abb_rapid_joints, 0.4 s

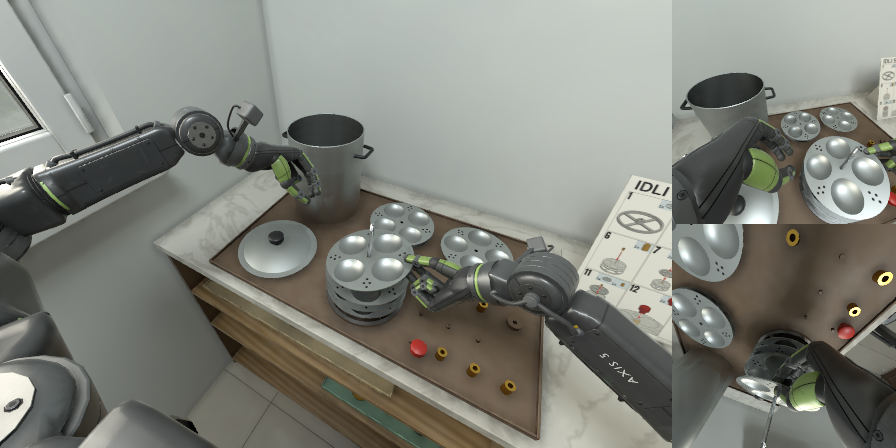R joints 52 32 -59 110 -113 60 -4, 479 42 1010, 36 93 -10, -8 -8 -99, 0, tips 15 40 124, 24 50 124, 6 52 124, -10 43 56, -22 42 50. L joints 74 76 -67 107 100 -50 36, 494 263 1100, -3 -59 -81, -100 6 0, 12, tips 15 -33 124, 24 -60 125, 6 -60 125, -10 -40 66, -22 -39 59. Torso joints 466. Base. Camera 99 34 1440, 67 29 -68, 40 -92 0
T_ROB_R: MoveAbsJ [51.7,32.3,-59.3,109.9,-112.7,59.8,-3.8], vmax, fine, tool0;
T_ROB_R: g_MoveTo 0.0;
T_ROB_R: Set_thumb [15.1,39.7,123.8];
T_ROB_R: Set_index [24.3,49.6,124.1];
T_ROB_R: Set_middle [6.1,51.6,124.4];
T_ROB_R: Set_ring [-10.0,42.6,55.8];
T_ROB_R: Set_little [-21.9,41.9,50.5];
T_ROB_L: MoveAbsJ [74.5,76.0,-66.8,107.0,99.6,-50.0,36.2], vmax, fine, tool0;
T_ROB_L: g_MoveTo 12.4;
T_ROB_L: Set_thumb [14.6,-32.9,124.2];
T_ROB_L: Set_index [23.7,-60.3,125.3];
T_ROB_L: Set_middle [6.0,-60.3,125.2];
T_ROB_L: Set_ring [-9.9,-40.1,65.8];
T_ROB_L: Set_little [-21.7,-39.4,59.2];
Set_torso [466.0];
Set_base [0.0,0.0,0.0];

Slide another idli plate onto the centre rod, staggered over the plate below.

T_ROB_R: MoveAbsJ [56.6,28.4,-63.7,105.8,-113.6,69.9,-0.7], vmax, fine, tool0;
T_ROB_R: g_MoveTo 0.4;
T_ROB_R: Set_thumb [18.6,59.0,115.8];
T_ROB_R: Set_index [21.1,41.8,120.3];
T_ROB_R: Set_middle [5.4,43.2,119.9];
T_ROB_R: Set_ring [-10.4,42.1,56.4];
T_ROB_R: Set_little [-21.4,41.5,50.8];
T_ROB_L: MoveAbsJ [74.5,76.0,-66.8,107.1,99.6,-50.0,36.3], vmax, fine, tool0;
T_ROB_L: g_MoveTo 12.2;
T_ROB_L: Set_thumb [14.6,-33.2,124.4];
T_ROB_L: Set_index [23.7,-60.5,125.4];
T_ROB_L: Set_ring [-9.9,-40.2,65.3];
T_ROB_L: Set_little [-21.5,-39.0,59.2];
Set_base [0.1,0.2,0.0];
